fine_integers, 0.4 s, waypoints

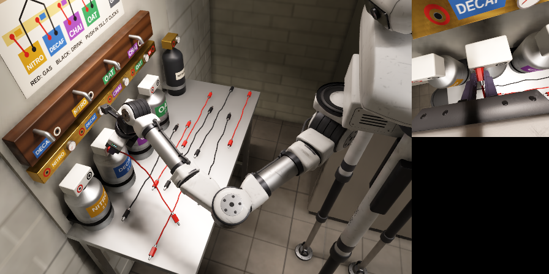R 883 143 237, 55 2 -84, 1 -100 -2, 17. Base. Camera 356 671 987, 25 -64 -73, -95 -32 -4
88320,14327,23652,-29926,3,-8886,1664,0,0,0

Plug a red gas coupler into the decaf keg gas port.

88068,14281,23759,-29995,-2,-8717,2764,-17,-1,1
